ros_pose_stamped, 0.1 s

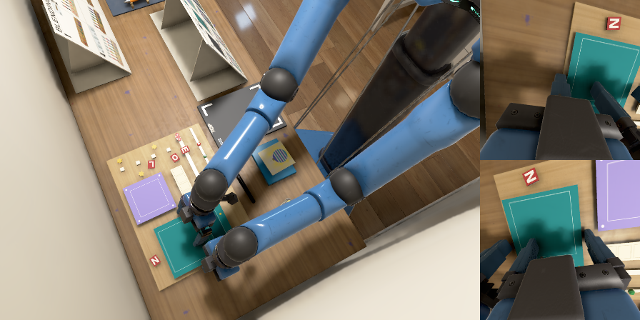R 658 106 32, 34 8 -94, 5 -100 -7, 94. L 658 230 29, 34 -4 -94, 0 -100 4, 0. Base. Camera 686 328 1022, -23 -32 -92, -89 45 6
right_pose: {position: {x: 0.6575, y: 0.1056, z: 0.0324}, orientation: {x: -0.984, y: -0.016, z: -0.172, w: 0.038}}
right_gripper: {position: 0.0940}
left_pose: {position: {x: 0.6580, y: 0.2297, z: 0.0293}, orientation: {x: 0.985, y: 0.001, z: 0.174, w: 0.019}}
left_gripper: {position: 0.0000}
base: {forward: 0.0000, left: 0.0000, turn_left: 0.000}

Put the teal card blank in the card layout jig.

right_pose: {position: {x: 0.6577, y: 0.1066, z: 0.0300}, orientation: {x: -0.984, y: -0.016, z: -0.173, w: 0.038}}
left_pose: {position: {x: 0.6573, y: 0.2276, z: 0.0269}, orientation: {x: 0.985, y: -0.004, z: 0.174, w: 0.016}}
left_gripper: {position: 0.0003}
base: {forward: -0.0002, left: 0.0001, turn_left: 0.000}
